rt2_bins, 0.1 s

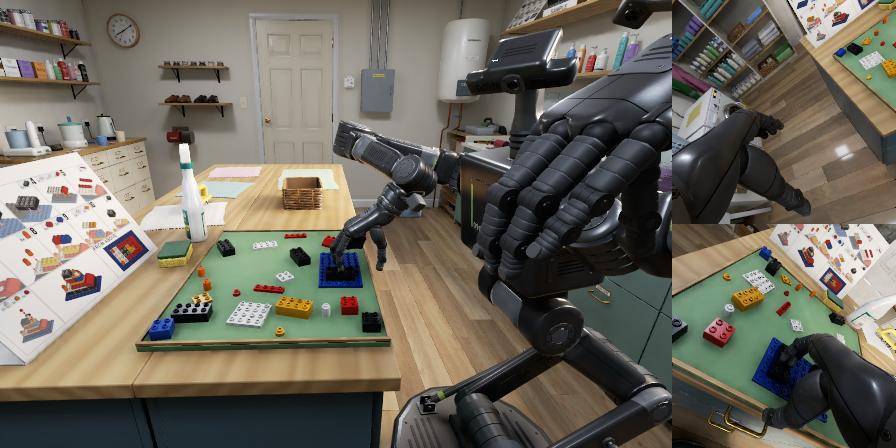R 386 6 51, 2 1 -100, 100 -9 2, 69, tips 15 4 124, 23 88 125, 7 89 124, -10 41 66, -21 40 59. L 324 450 296, 0 0 -100, -100 0 0, 96, tips 15 12 123, 21 -106 124, 4 -106 125, -13 -107 122, -28 -104 102. Base. Camera 513 646 392, -11 -93 -35, -99 11 1

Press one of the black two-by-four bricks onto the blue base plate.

0 128 128 133 128 128 128 69 128 128 128 128 128 128 128 129 128 128 128 128 128 128 128 128 128 128 128 128 128 0 128 128 128 128 128 128 128 128 128 128 128 128 128 128 128 128 128 128
